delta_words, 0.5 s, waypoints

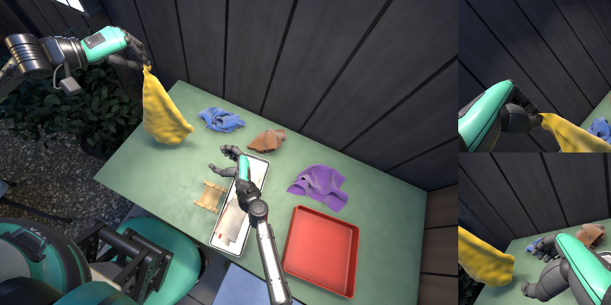R -2 602 269, -78 43 47, 51 0 86, 52, tips 15 13 124, 21 81 125, 4 80 125, -12 81 121, -27 83 109. L -202 402 447, 45 82 35, -64 57 -51, 0, tips 13 -39 125, 17 -51 126, 3 -48 126, -13 -47 121, -28 -48 110. Base. Camera 1560, 5 90 43, 100 -5 0

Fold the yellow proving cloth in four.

R open 1t500499500i499500500m500500500l500500500 L right 0t504476490i502515494m501507496r500500500l500500500 B500500500
